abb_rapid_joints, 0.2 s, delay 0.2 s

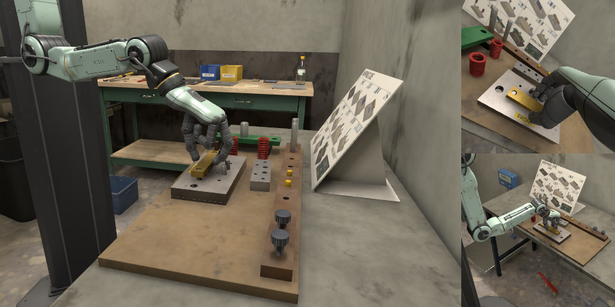R joints -39 -3 101 8 -62 -14, 428 335 82, 1 1 -100, 63 78 1, 35, tips 19 29 148, 31 83 150, 8 83 149, -14 51 68. Torso joints 839. Base. Camera 1065 107 321, -86 39 -33, 41 91 2
MoveAbsJ [-38.7,-2.7,101.4,8.1,-61.9,-13.7], vmax, fine, tool0;
g_MoveTo 35.0;
Set_thumb [19.2,29.2,148.2];
Set_index [30.9,83.5,150.2];
Set_middle [8.3,83.2,149.4];
Set_ring [-13.6,50.6,68.3];
Set_torso [838.8];
Set_base [0.0,0.0,0.0];

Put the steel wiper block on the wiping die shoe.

MoveAbsJ [-38.7,-2.5,103.7,7.9,-64.3,-13.3], vmax, fine, tool0;
g_MoveTo 35.6;
Set_thumb [19.4,29.0,148.3];
Set_index [30.9,83.5,150.1];
Set_middle [8.3,84.1,149.7];
Set_ring [-13.5,48.6,77.7];
Set_base [0.1,0.0,0.0];
